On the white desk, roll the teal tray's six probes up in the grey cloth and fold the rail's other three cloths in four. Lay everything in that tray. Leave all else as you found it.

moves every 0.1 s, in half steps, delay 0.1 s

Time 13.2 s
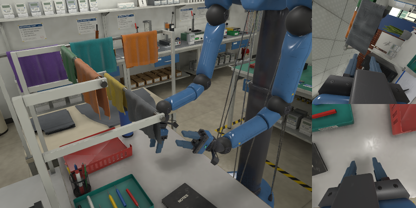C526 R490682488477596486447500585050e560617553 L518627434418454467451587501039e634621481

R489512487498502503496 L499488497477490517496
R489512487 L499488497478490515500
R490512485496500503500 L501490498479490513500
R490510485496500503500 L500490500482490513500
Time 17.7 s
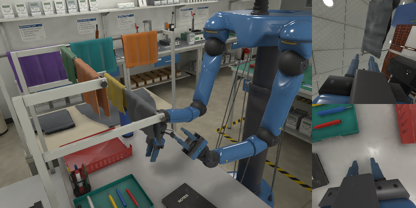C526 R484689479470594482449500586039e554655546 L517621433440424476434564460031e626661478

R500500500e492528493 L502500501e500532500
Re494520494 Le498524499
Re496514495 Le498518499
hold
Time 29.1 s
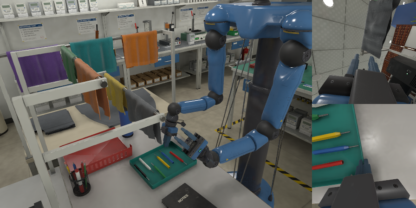C526 R505704525475595482443500582003e588652578 L517621433440424476434564460031e625651477

R532502538503500495500
R528500536503502495500
R525500534504502493500
R517500535
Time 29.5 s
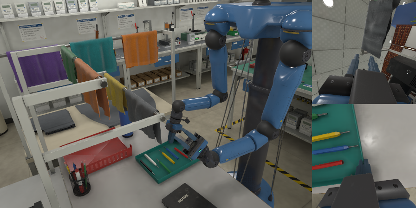C526 R512704533477596484443500582003e596651582 L517621433440424476434564460031e625651477

R509500537505504496500
R503500540505506496500
R495502545504506493500
R491502550504506493500
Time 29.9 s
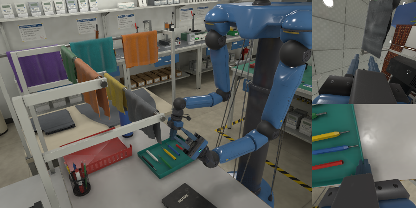C526 R514704541478596485445500583003e601650582 L517621433440424476434564460031e625651477

R487500548503506495500
R485500544503506495500
R481500542
R479500538
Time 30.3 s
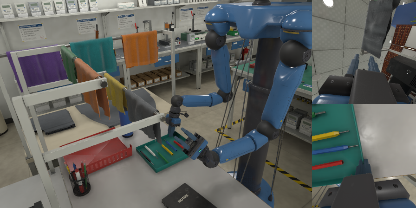C526 R512704551479597487447500585003e601650578 L517621433440424476434564460031e625651477

R480500537
R480500537
R480500537
R478500536
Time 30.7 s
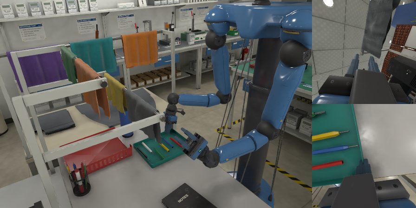C526 R507704559480597487447500585003e599651574 L517621433440424476434564460031e625651477

R478500536
R481500535
R481500535
R482500533
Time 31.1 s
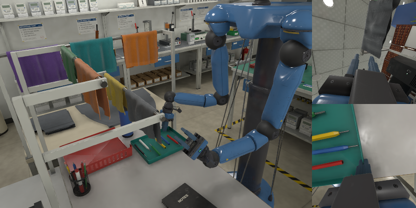C526 R502704567480597487447500585003e594652572 L517621433440424476434564460031e625651477

R488500521
hold
R502500501
hold
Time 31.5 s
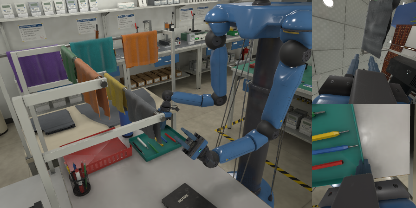C526 R499704571480597487447500585003e591652572 L517621433440424476434564460031e625651477

R502500501502502497512 L500500500
hold
hold
hold
hold
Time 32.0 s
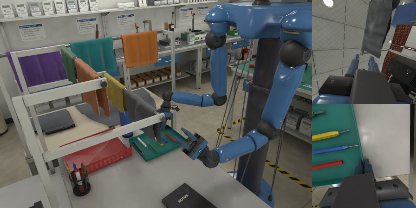C526 R500704572480597488448500585015e591652572 L517621433440424476434564460031e625651477

hold
R500498500500500500515
hold
hold
